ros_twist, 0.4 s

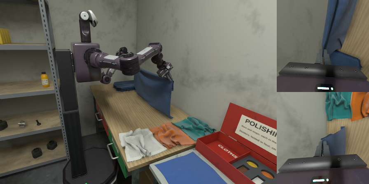R 592 -339 1171, 65 0 -76, -76 0 -65, 4. L 593 297 1173, 65 0 -76, -76 0 -65, 3. Base. Camera -101 -1163 1441, 43 84 -34, 89 -45 3

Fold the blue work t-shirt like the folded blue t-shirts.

right_twist: {linear: {x: -0.091, y: 0.001, z: -0.080}, angular: {x: -0.01, y: 0.11, z: 0.00}}
right_gripper: {position: 0.000}
left_twist: {linear: {x: -0.091, y: -0.002, z: -0.083}, angular: {x: 0.00, y: 0.11, z: 0.00}}
left_gripper: {position: 0.000}
cmd_vel: {linear: {x: 0.000, y: 0.000}, angular: {z: 0.000}}
